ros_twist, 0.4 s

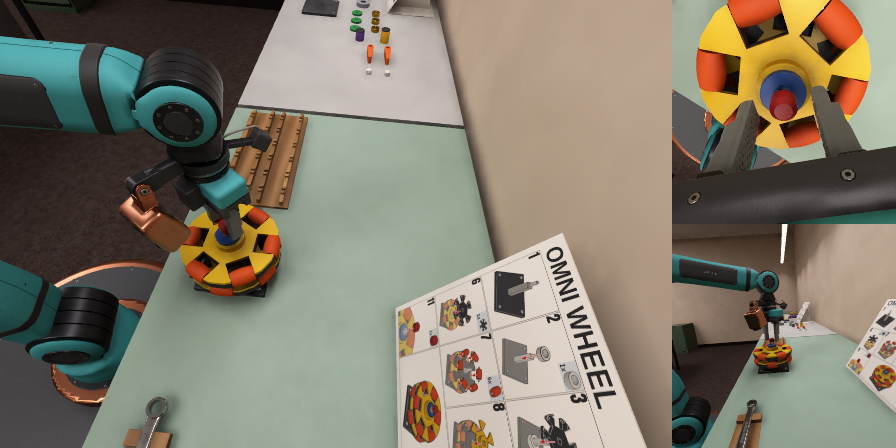R 425 73 134, 0 0 -100, 77 -64 0, 44. Camera 590 -260 581, 3 60 -80, 100 2 5

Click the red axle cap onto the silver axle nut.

twist: {linear: {x: 0.002, y: 0.003, z: 0.087}, angular: {x: 0.00, y: 0.00, z: 0.00}}
gripper: {position: 0.044}
